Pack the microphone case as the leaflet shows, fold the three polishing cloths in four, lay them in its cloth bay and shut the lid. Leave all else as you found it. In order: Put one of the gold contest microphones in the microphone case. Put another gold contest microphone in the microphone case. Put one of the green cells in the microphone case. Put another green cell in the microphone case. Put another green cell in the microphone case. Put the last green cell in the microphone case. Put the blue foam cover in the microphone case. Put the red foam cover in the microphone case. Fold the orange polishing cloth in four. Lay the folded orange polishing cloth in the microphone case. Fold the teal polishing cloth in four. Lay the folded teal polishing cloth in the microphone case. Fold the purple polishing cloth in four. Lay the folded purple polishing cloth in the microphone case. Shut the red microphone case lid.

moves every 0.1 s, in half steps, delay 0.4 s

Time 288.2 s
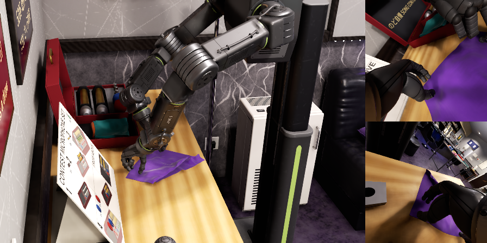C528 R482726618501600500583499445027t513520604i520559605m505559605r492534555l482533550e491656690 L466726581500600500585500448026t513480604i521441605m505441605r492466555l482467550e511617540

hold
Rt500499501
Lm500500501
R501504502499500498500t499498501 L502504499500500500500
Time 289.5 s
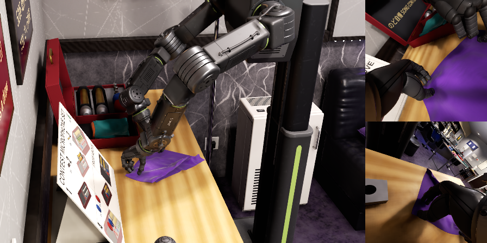C528 R482727618502600499583498445020t513522605i520555605m505555605r492534555l482533550e490655689 L466726581499600500585501448017t513477604i520446605m505448605r492466556l482467550e512619540

Rt500506500i500495500m500496500 Lt500496500i500505500m500505500
Rt500506499i500495500m500496500 Lt500496500i500505500m500505500
Rt500501500i500495500m500496501 Lt500495500i500505500m500505500
Ri500495499m500496500 Lt500495500i500505499m500505500
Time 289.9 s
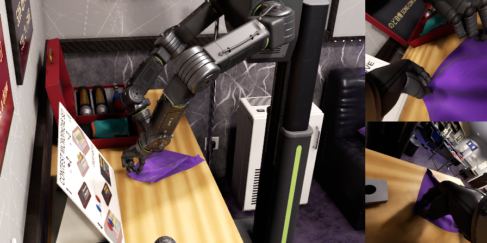C528 R482726618502600499583498445011t513525605i520549605m505550605r492534555l482533550e490655689 L466726581499600500585501448007t513473604i520452605m505454605r492466556l482467550e512619540

Ri500494499m500495500 Lt500496500i500505499m500501500
Rm500494500 Lt501486495i498507497m499506496r500500499l500500499
Ri499496499m500495500 Lt502475489i496512495m498512493r500500497l500500498
Rt501513496i498496498m500496497r500500499l500500499 L503506500t503468484i494515493m498515491l501500498
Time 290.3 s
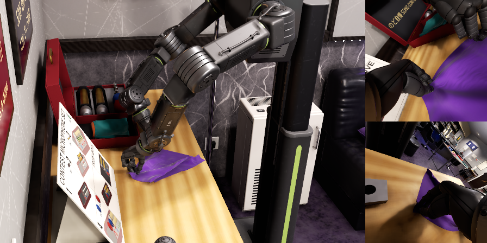C528 R482726618502600499583497445004t512528605i521544606m505545606r492534555l482533550e490655689 L466726581499600500585501448001t513471605i520457606m505458606r492466556l482467550e511619540

Rt503525491i496491496m499491494r500500497l500500498 Lt503469484l501500498
Rt504533484i495487493m498488491l501500498 Lt503469484r500500498l501499498
Rt505530485i495488494l501500498 Li493515493r500500498
Rr500500498l501500498 Lm498512492r500500498l500500498
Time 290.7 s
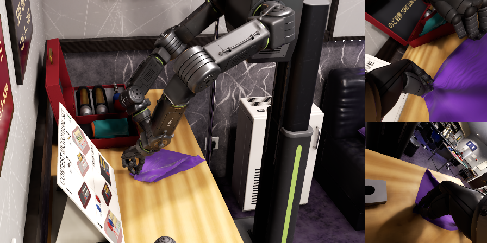C528 R482726618502600498583497445000t512527605i521540605m505539606r492534555l482533550e490655689 L466726581499600500585501448000t514468605i523459605m505461605r492466554l482467549e511619540

Ri496488494r500500498 Lr500500498l500500498
Rr500500498l500500498 Lr500500498
Rt505529486r500500498l500500498 Lr500500498l500500498
Rr500500498 Lr500499498
Rr500500498l500501498 Ll500499498
